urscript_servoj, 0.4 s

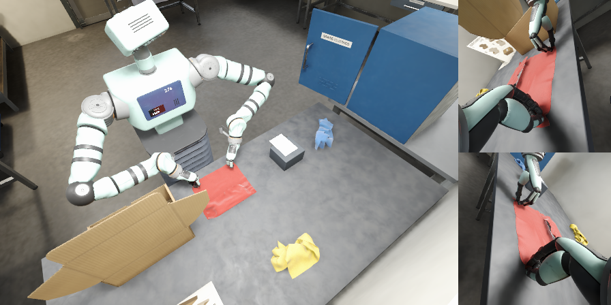R joints 66 48 -96 131 36 -68 92, 319 -48 12, 0 0 -100, 71 70 0, 0, tips 13 35 103, 18 47 105, 3 48 104. L joints 27 65 -56 134 49 -59 47, 324 159 11, -1 0 -100, -70 72 0, 0, tips 13 -36 103, 18 -47 104, 4 -48 104. Torso joints 295. Base. Camera 884 -138 925, -54 28 -79, 54 84 -7
servoj([1.1465, 0.8387, -1.6723, 2.2814, 0.6349, -1.1942, 1.6117]) # right
rq_move(255) # right
set_thumb([0.013, 0.035, 0.103]) # right
set_index([0.018, 0.047, 0.105]) # right
set_middle([0.003, 0.048, 0.104]) # right
servoj([0.4731, 1.1377, -0.9858, 2.3334, 0.8580, -1.0336, 0.8275]) # left
rq_move(255) # left
set_thumb([0.013, -0.036, 0.103]) # left
set_index([0.018, -0.047, 0.104]) # left
set_middle([0.004, -0.048, 0.104]) # left
set_torso([0.295])
set_base([0.000, 0.000, 0.0000])

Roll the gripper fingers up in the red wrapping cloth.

servoj([1.1618, 0.8444, -1.6651, 2.2944, 0.6593, -1.2031, 1.6121]) # right
set_thumb([0.013, 0.037, 0.102]) # right
set_index([0.018, 0.046, 0.104]) # right
set_middle([0.003, 0.047, 0.104]) # right
servoj([0.4879, 1.1450, -0.9803, 2.3466, 0.8798, -1.0488, 0.8374]) # left
set_thumb([0.013, -0.037, 0.102]) # left
set_index([0.017, -0.046, 0.104]) # left
set_middle([0.004, -0.050, 0.104]) # left
set_base([0.000, 0.000, -0.0001])
